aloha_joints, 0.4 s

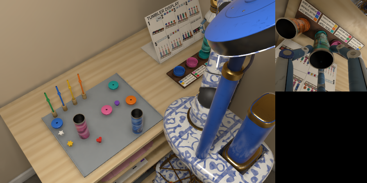R joints 56 36 8 79 -5 66 -140, 402 -413 1055, 0 0 -100, -5 100 0, 50, tips 0 -32 146, 28 18 146, -29 17 146. Torso joints 593. Base. Camera -294 674 2084, 48 -38 -79, -64 -77 -2
[0.973, 0.625, 0.143, 1.371, -0.089, 1.150, -2.440, 0.35, 0.000, -0.032, 0.146, 0.028, 0.018, 0.146, -0.029, 0.017, 0.146, 0.593, 0.000, 0.000, 0.000]

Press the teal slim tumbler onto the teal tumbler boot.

[0.968, 0.644, 0.142, 1.390, -0.093, 1.110, -2.433, 0.25, 0.000, -0.001, 0.131, -0.009, -0.004, 0.123, 0.010, -0.006, 0.121, 0.593, 0.000, 0.000, 0.000]
